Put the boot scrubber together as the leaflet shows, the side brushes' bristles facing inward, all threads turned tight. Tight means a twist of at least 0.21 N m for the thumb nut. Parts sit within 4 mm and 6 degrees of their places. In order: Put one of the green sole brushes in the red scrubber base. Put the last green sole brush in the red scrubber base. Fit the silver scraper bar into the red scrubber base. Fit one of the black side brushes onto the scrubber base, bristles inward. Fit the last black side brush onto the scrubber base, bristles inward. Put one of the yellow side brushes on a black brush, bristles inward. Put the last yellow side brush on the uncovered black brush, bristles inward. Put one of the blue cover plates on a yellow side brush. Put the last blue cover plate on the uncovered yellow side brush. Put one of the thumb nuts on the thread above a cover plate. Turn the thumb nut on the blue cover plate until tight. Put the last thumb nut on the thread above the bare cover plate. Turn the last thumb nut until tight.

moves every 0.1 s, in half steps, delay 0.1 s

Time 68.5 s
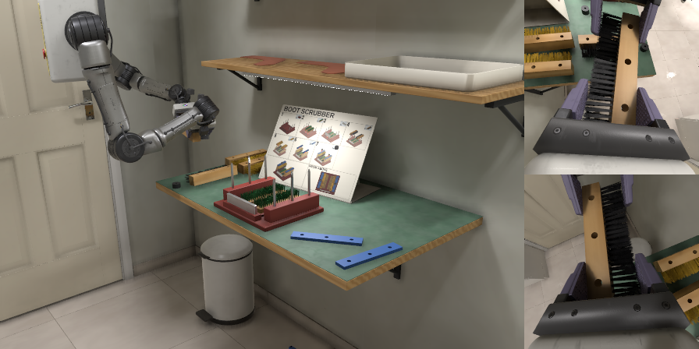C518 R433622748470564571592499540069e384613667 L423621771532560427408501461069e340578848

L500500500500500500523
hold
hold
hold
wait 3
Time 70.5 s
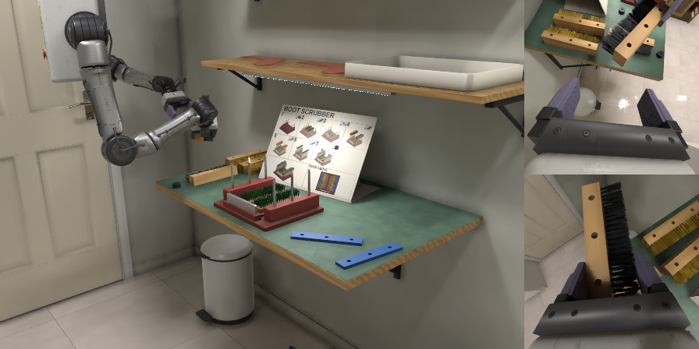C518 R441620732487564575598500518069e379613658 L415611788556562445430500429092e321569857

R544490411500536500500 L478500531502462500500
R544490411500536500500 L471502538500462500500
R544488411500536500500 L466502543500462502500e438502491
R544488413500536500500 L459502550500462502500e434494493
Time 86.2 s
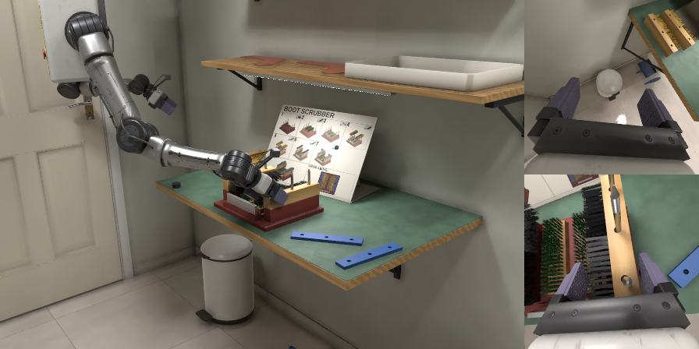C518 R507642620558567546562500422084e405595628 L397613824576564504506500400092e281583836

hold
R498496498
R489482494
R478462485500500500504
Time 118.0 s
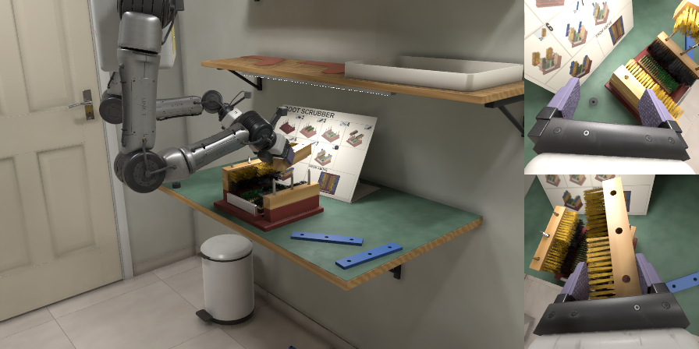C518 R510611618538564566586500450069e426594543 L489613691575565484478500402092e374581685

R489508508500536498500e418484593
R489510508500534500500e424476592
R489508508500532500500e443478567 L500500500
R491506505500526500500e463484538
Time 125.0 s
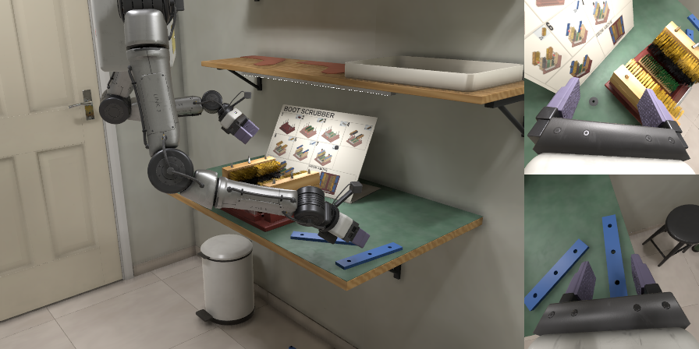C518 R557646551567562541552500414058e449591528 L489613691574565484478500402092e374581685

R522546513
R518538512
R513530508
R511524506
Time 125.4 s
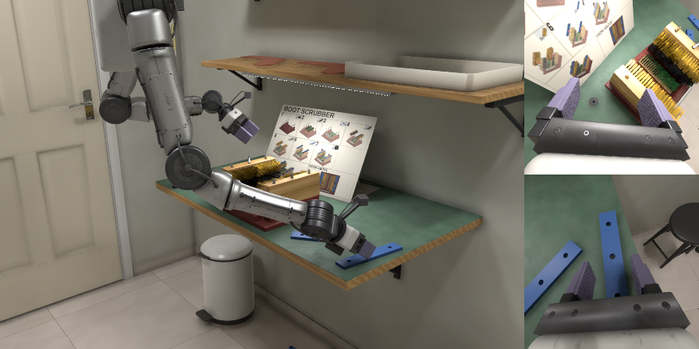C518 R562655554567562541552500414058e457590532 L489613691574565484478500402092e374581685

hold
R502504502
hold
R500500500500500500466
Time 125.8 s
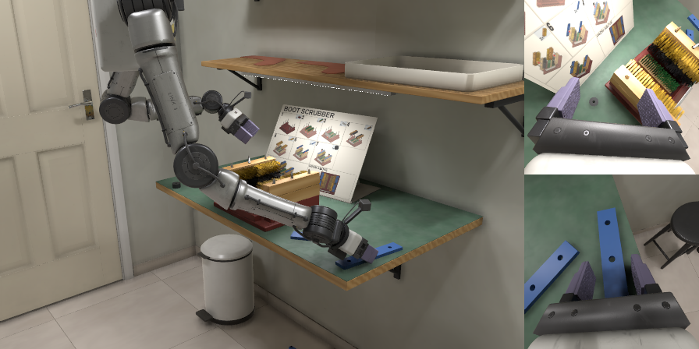C518 R563658555567562541552500414058e461590534 L489613691574565484478500402092e374581685

R500500500
hold
hold
hold
hold
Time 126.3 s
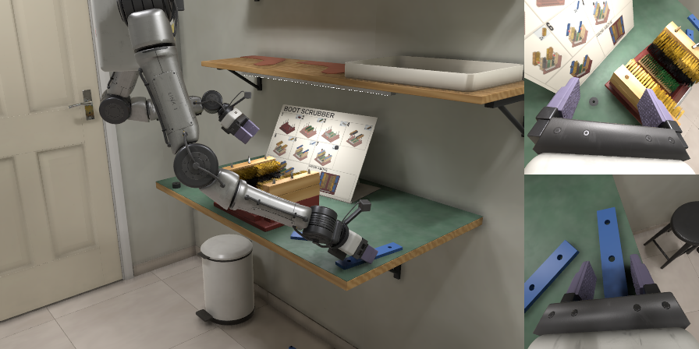C518 R563658555567562541552500414051e461590534 L489613691574565484478500402092e374581685

hold
hold
R500496500
R500480500
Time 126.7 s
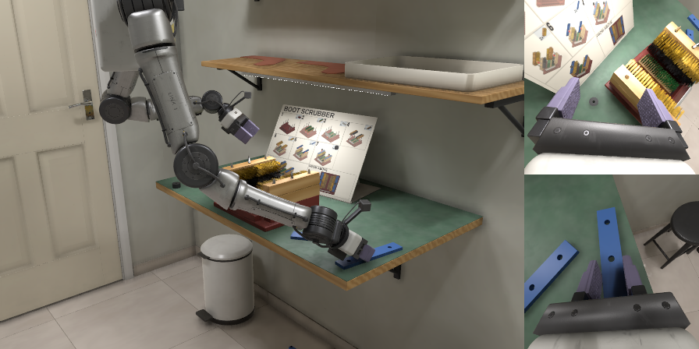C518 R563658555567562541552500414035e461590534 L489613691574565484478500402092e374581685

R500460498
R495436491
R489420479500504500500
R476422459500508500500
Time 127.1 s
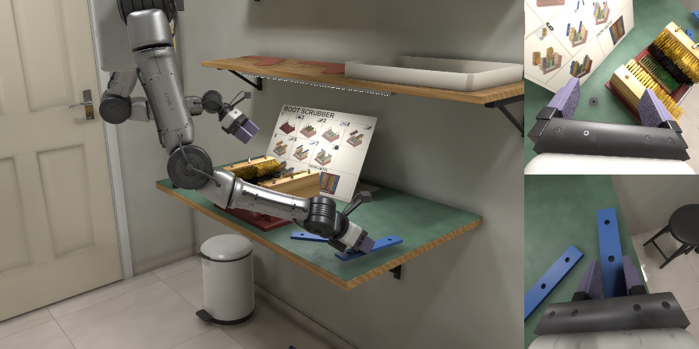C518 R563652554567562540552500414035e456590531 L489613691574565484478500402092e374581685

R465430442500510500500e441498458
R458438433500510500500
R457440427500510500500
R458444429502512500500
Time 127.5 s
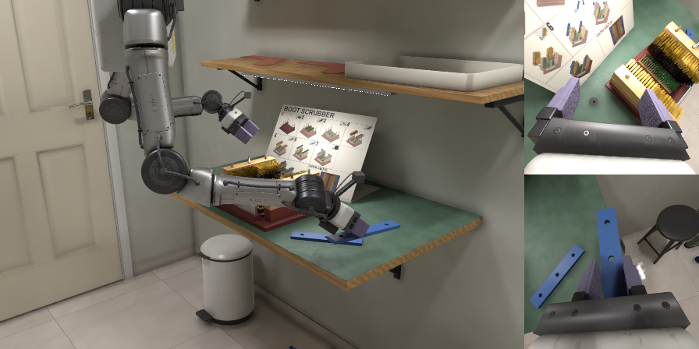C518 R556635543569563535546500411035e444590523 L489613691574565484478500402092e374581685

R457444427500512498500
R457442427500512498500
R458442429500512500500
R462446435500512500500
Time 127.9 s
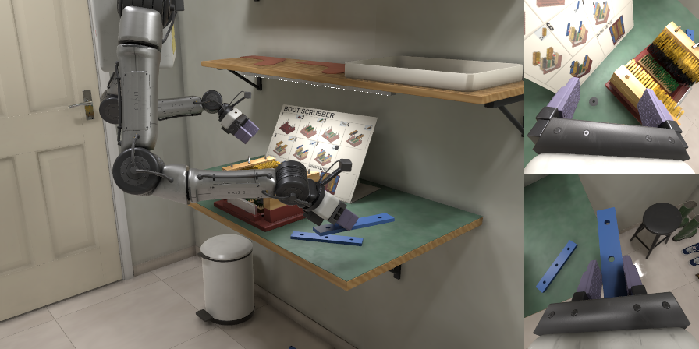C518 R547623527573562529538500407035e432587516 L489613691574565484478500402092e374581685

R465452440500510500500e461478467
R473464453500508500500
R481474466
R491488483
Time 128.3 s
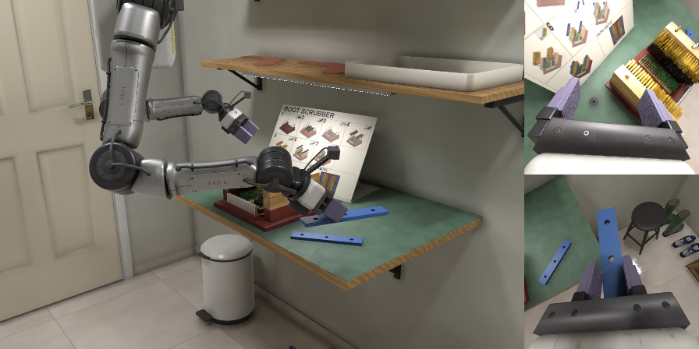C518 R540612515574563524531500405035e424583510 L489613691574565484478500402092e374581685

R497496494
hold
hold
B499502502
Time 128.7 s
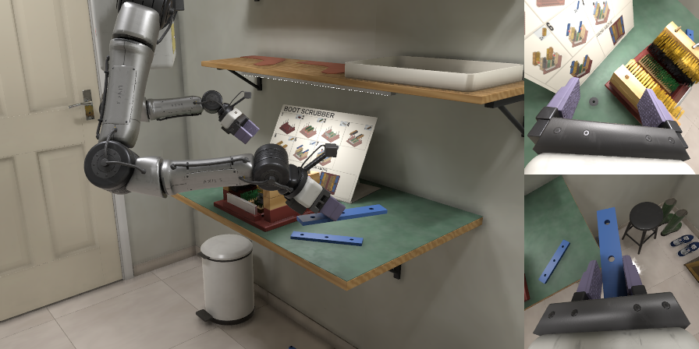C518 R538611512574562524530500405035e422582508 L489613691574565484478500402092e374581685

B496508508
B490517517
B484527526
R495502505500502500500 B480536535
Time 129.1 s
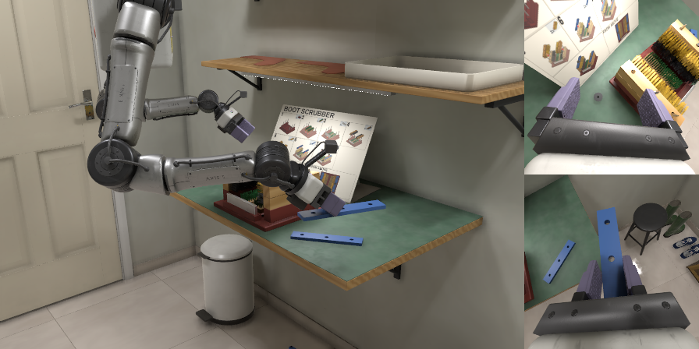C518 R539610520574562526534500406035e423582511 L483613697575565486482500402092e370581687

B477544542
B475551548
B475557552
B475561556
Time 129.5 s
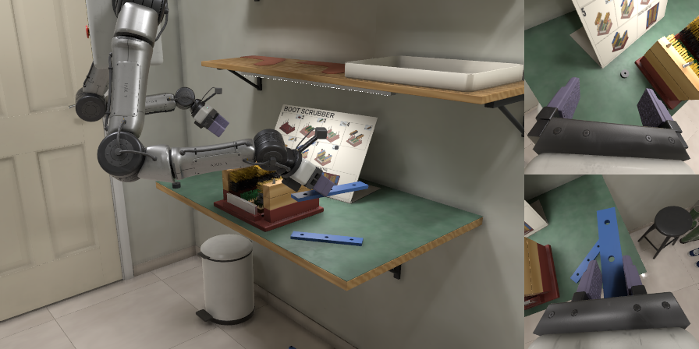C518 R536611554570562535545500410035e422583529 L458613723576565496494500400092e349581697

B477564558
L498500500500498500500 B480565558
B483564556
B486561553
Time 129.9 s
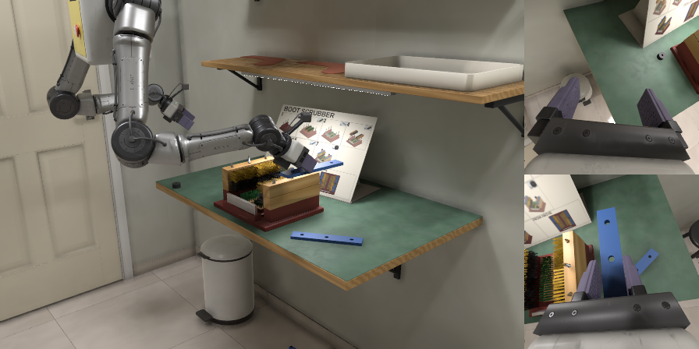C518 R530611596564562545557500418035e420583556 L428613751576565508510500400092e320581709

B490557549
B493551544
B496542536
B498533529
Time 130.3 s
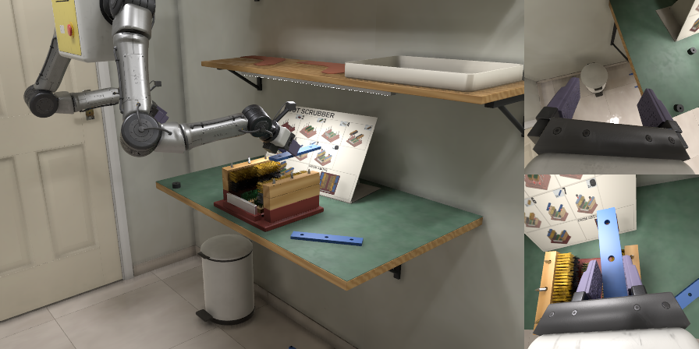C518 R519611641556562554570500428035e418583582 L394613778574565520526501403092e297581718

B499522520
B499512511
L503502495
hold
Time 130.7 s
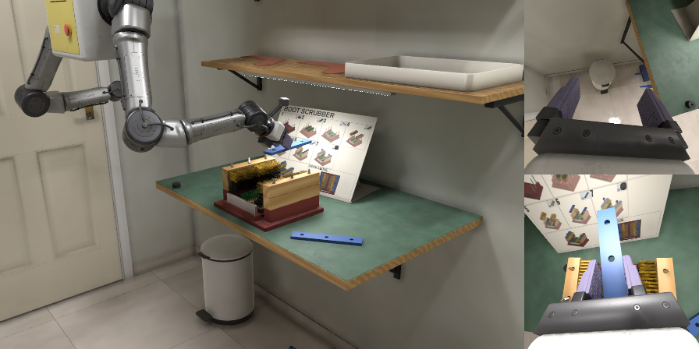C518 R515611656553562557573500432035e417583594 L383613785572565524531500405092e287581722

hold
hold
hold
hold
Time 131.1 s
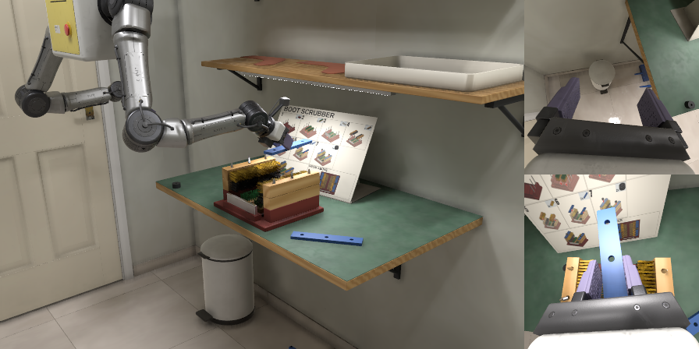C518 R516611655553562557573500432035e417583594 L384613785573565524531500405092e287581721

hold
R501504476500504500500
R501508449500506500500
R499512419500510500500
R500516403500514500500
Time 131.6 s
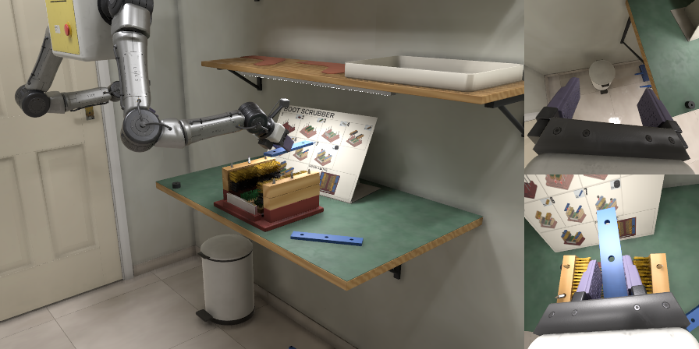C518 R516612650554562556572500430035e416582592 L384613785572565524531500405092e287581721

R499518397500514500500
R500516401500514500500e478474461
R501512421500512500500
R500508445500508500500
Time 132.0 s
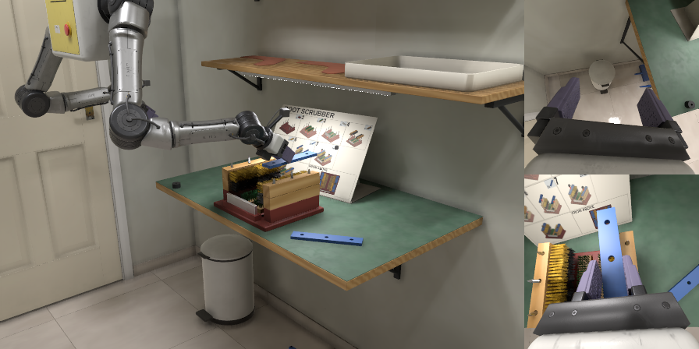C518 R516615629560562551565500424035e410577584 L383613785572565524531500405092e287581722

R500504474
hold
hold
hold
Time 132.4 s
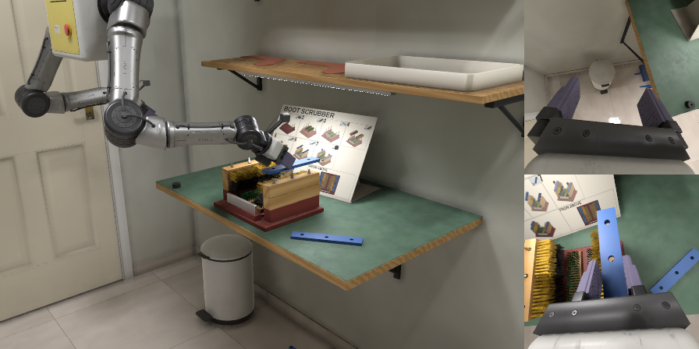C518 R516616622561562548562500422035e409575581 L383613785572565524531500405092e287581721

hold
hold
R500500500
R502502500
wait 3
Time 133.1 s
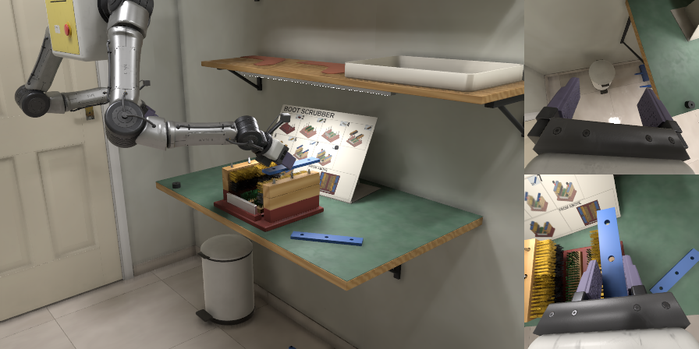C518 R517616622561562548562500422035e409575581 L384613785572565524531500405092e287581721

R498508500
R498518500
R498524500
R498522500502500500500
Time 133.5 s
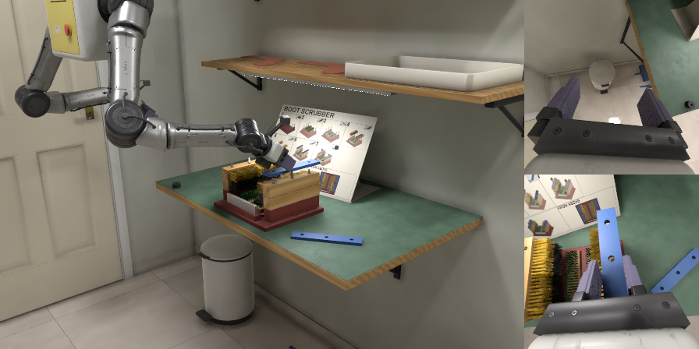C518 R516618622561562548562500422035e409576582 L384613785572565524531500405092e287581721

R500522500
R500522500
R500522500
R500520500
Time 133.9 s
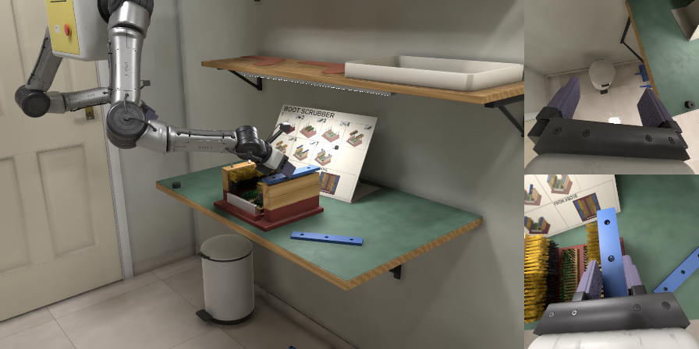C518 R516624622561562549562500422035e410577583 L384613785572565524531500405092e287581721

R500512500
R500504500
hold
hold
R500502500500500500519
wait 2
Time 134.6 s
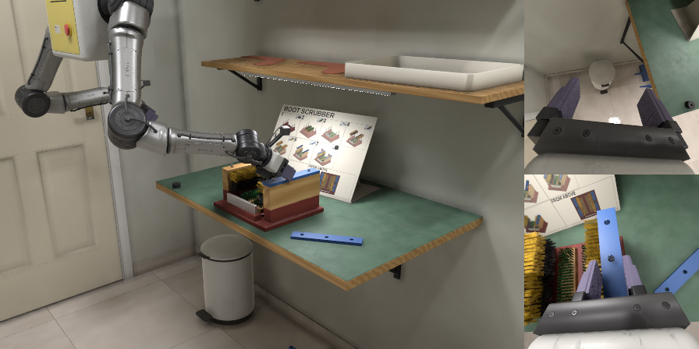C518 R516626622562562549562500422035e410577584 L384613785572565524531500405092e287581721

hold
hold
hold
R495490495
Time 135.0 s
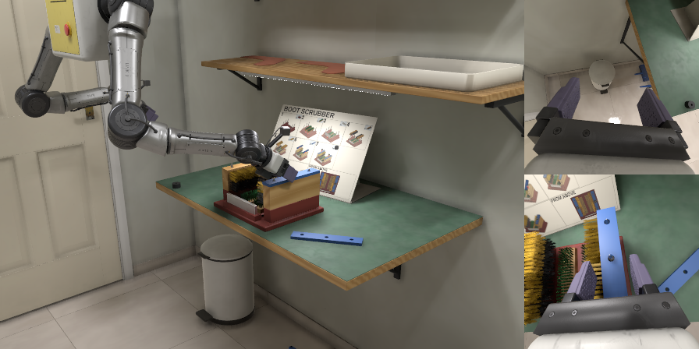C518 R516626622562562549562500422054e410577584 L384613785572565524531500405092e287581721

R486474490
R478456477498502500504
R474446461498508502500
R487462451497516505500
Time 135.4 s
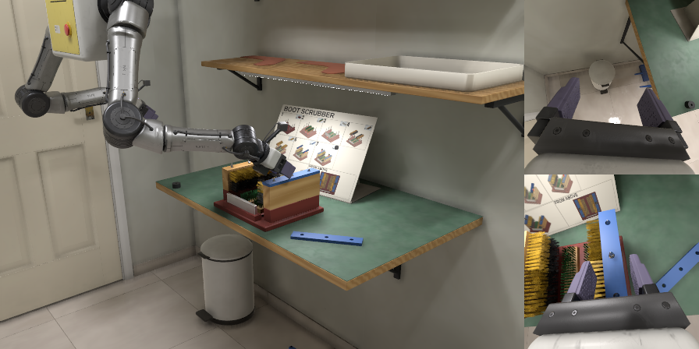C518 R514621619562562548561500421054e407575581 L384613785573565524531500405092e287581721

R510496446495526507500
R531524449495532509500
R537534450495534509500e519536548
R535536450495534511500e522548572
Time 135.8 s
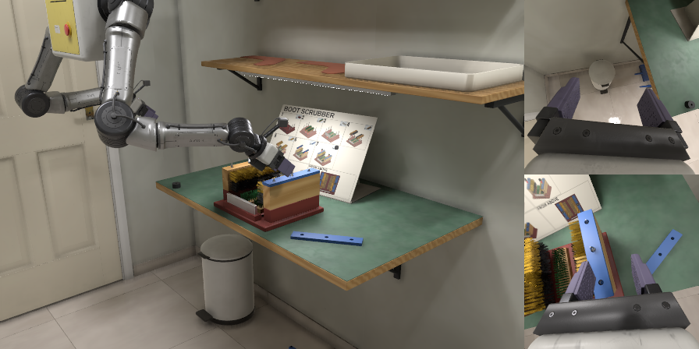C518 R515618609566566535547500412058e404576582 L384613785572565524531500405092e287581721

R530538453497534510500e525554589
R527540460497534510500e531548592
R525540462495536511500e537538588
R521538467495536511500e542530581
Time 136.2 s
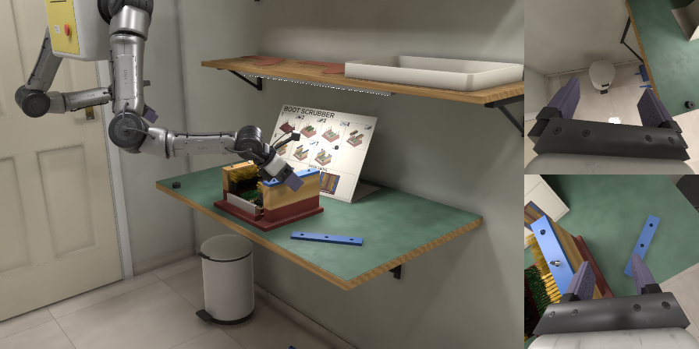C518 R522626599567572517524501403058e410586599 L384613785572565524531501405092e287581721

R518540471498534512500e544526581
R514542474500534512500e548520580
R513540478500534512500e550512578
R510538482499534510500e551506573
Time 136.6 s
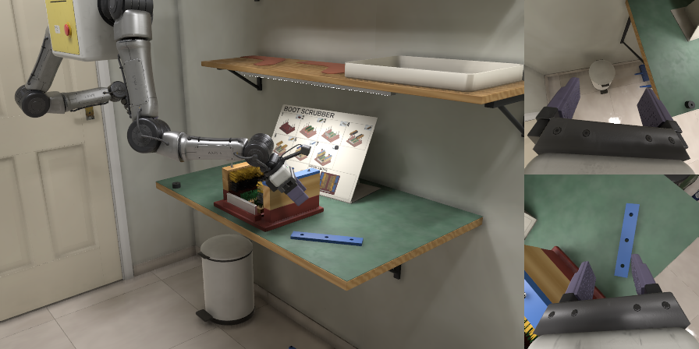C518 R526634592563578500499500400058e419591615 L384613785572565524531500405092e287581721

R510538484501532510500e552502567
R506532487501526508500e546498554
R505522489501518506500e536496539
R503514493501512504500e524496525
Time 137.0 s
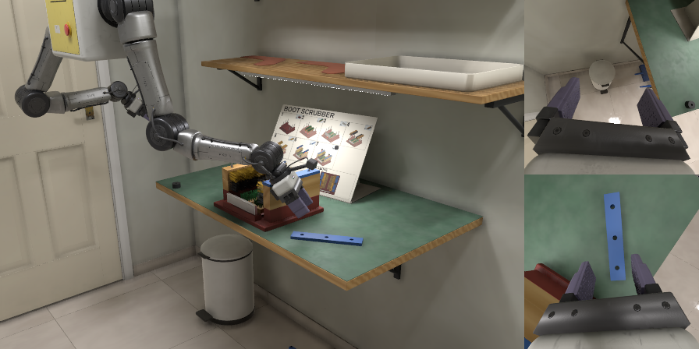C518 R528642589556582487477501403058e429592629 L384613785572565524531500405092e287581721

hold
hold
hold
hold
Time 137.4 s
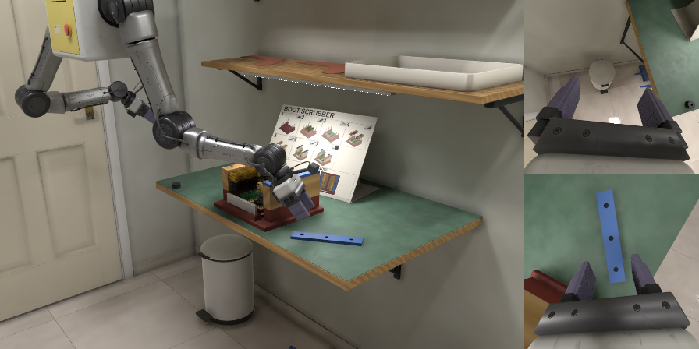C518 R528644588554583485472501404058e432591632 L384613785572565524531500405092e287581721

R508514497497500496500e511498508
R517528493497500492500e527494516
R525540494497500490500e543488516
R529546492497500492500e550482509
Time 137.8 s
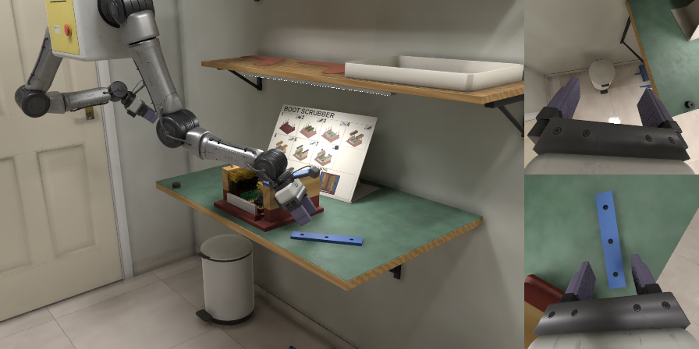C518 R530647587556581484472500404058e434591633 L383613785572565524531500405092e287581721

R525546492e551480501
R521538493500500498500e541484490
R516528496e528486482
R512522496
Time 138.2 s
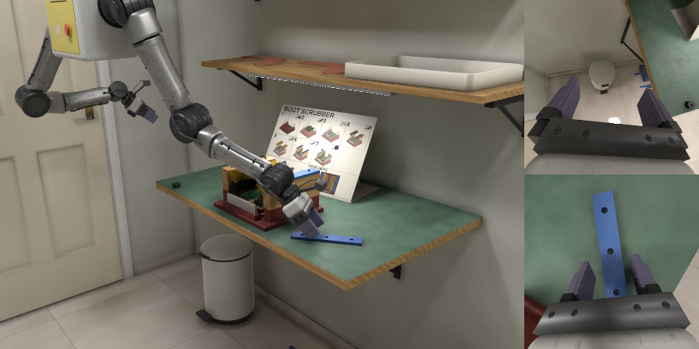C518 R536657585559579483472500404058e445587633 L384613785573565524531500405092e287581721

R506512499
R502504500
hold
R498500500500500500466
R500500500
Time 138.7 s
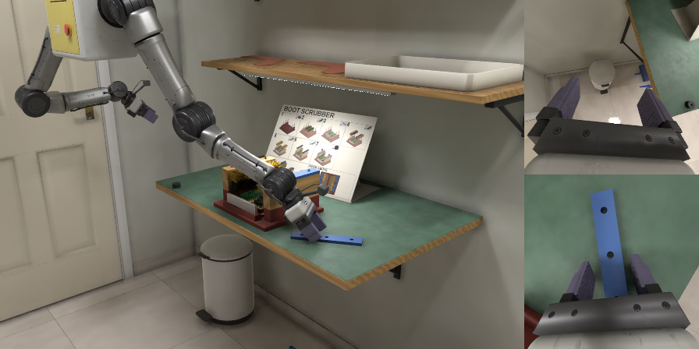C518 R537659585559579483472500404058e447585631 L384613785572565524531500405092e287581721

hold
hold
hold
hold
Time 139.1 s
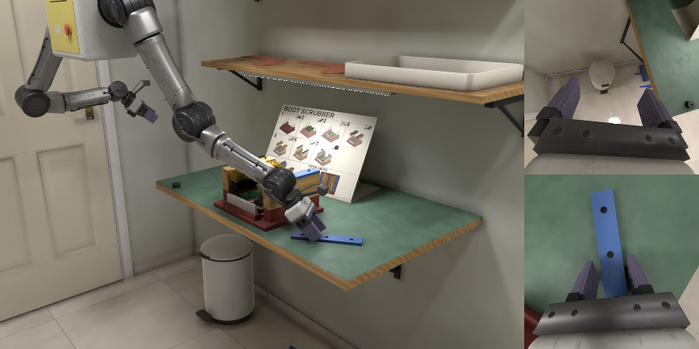C518 R537659585559579483472500404042e447585631 L384613785572565524531500405092e287581721

hold
hold
hold
Re492504489
Re487504482
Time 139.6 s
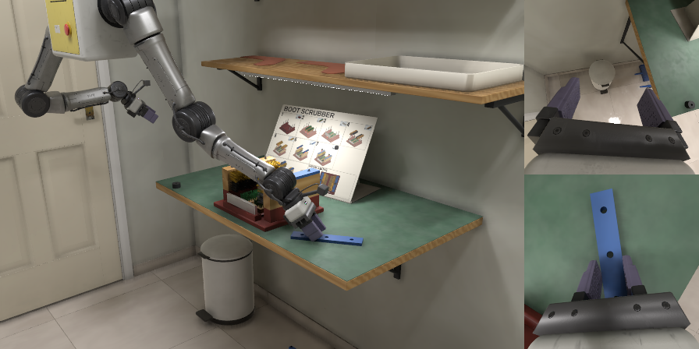C518 R537659585559579483472500404035e447585631 L384613785572565524531500405092e287581721

R500494498e485506482
R500476498e482508499
R500452502e476512516
R495426509500498500500e467514527
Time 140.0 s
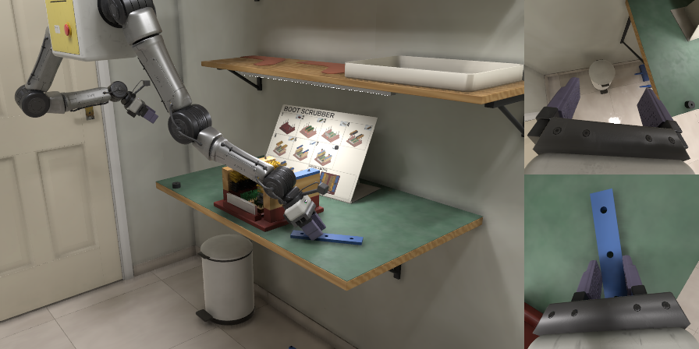C518 R537657585559579483472500404035e444587628 L384613785572565524531500405092e287581721

R488408516500494500500e462516532
R480404529500490500500e456518533
R474406542500486500500
R469408549500484500500
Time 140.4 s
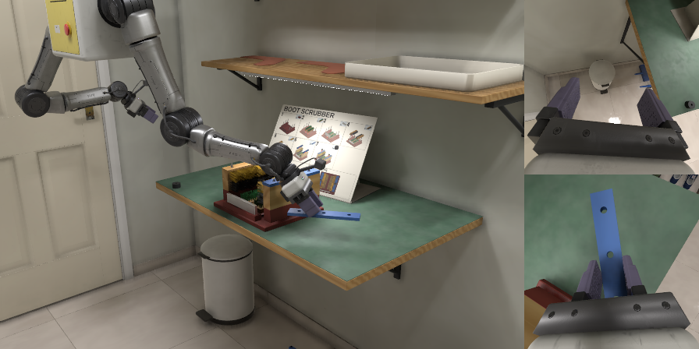C518 R534639588560579485476500403035e436590635 L384613785572565524531500405092e287581721

R467408551500482500500
R464416558500480500500e456510518
R457426567500476500500
R450442576502472500500
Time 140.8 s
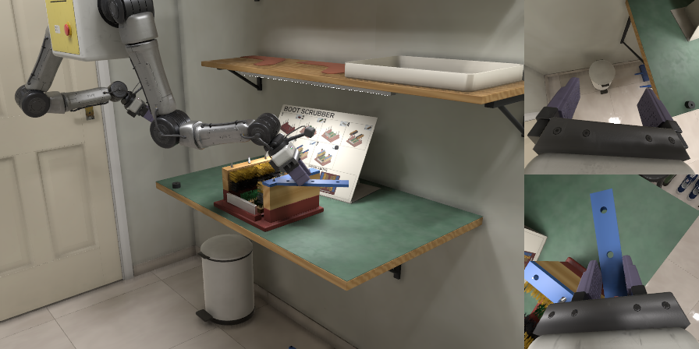C518 R528622598561579491486500401035e427593640 L384613785572565524531500405092e287581721

R445458585502470500500
R442478591500468500500e432506522
R439494594500468500500e426504519
R436506592500468500500e424500521
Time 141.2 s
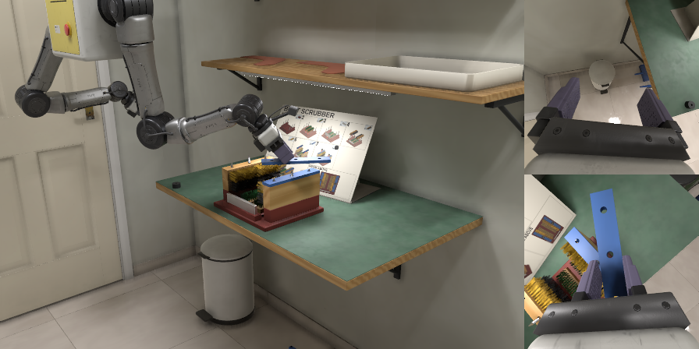C518 R515610617561579505509500400035e414594645 L384613785572565524531500405092e287581721

R437512594502468500500e425496525
R439516594502468500500e421494501
R439516594500466500500e420494477
R436516592500466500500e422492451
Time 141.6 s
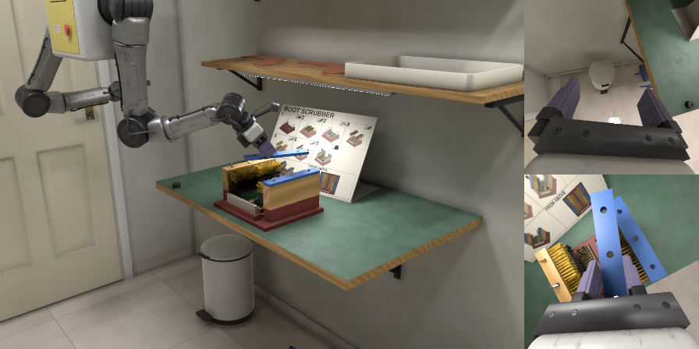C518 R502612636558579519531500405035e398594648 L384613785572565524531501405092e287581721

R436516592502468500500e431490439
R440516585502470500500e443488452
R445514579500472500500e457488456
R457510563500478500500e471492468
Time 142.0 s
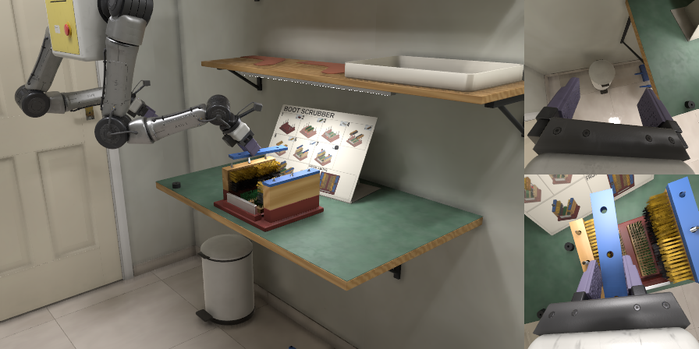C518 R488615655553579532552500415035e383592639 L384613785572565524531500405092e287581721

R471506540500484500500
R487504520
hold
hold
